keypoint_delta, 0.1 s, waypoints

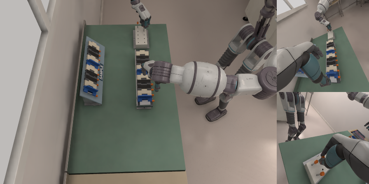R 53 1182 1281, 1 100 1, 60 0 -80, 0, tips 21 44 153, 24 71 155, 9 54 86. L 80 1013 700, 0 100 0, 39 0 -92, 94, tips 21 0 153, 30 -115 155, 6 -115 155. Base. Camera 1282, 1 85 53, 100 -1 0

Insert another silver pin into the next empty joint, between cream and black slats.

R500485500t501514496i502487495m500500497 L500500500503500497496499504t500500500i501499500m500499500 B500500500
